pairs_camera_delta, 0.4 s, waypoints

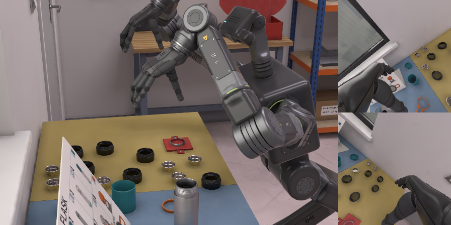R -83 -209 1692, 1 92 38, -97 9 -21, 96, tips 15 -12 123, 21 106 124, 4 106 125, -13 107 122, -28 104 102. L -28 -35 1342, 1 93 38, 97 -10 21, 96, tips 15 12 123, 21 -106 124, 4 -106 125, -13 -107 122, -28 -104 102. Base. Camera 794, 0 -93 -38

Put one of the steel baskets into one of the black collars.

R: position x=+0 y=+0 z=-1 | L: position x=+0 y=+0 z=-1 rotation rx=+0.0 ry=-0.1 rz=+0.1 | base forward=-13 left=+0 turn_left=-5.2
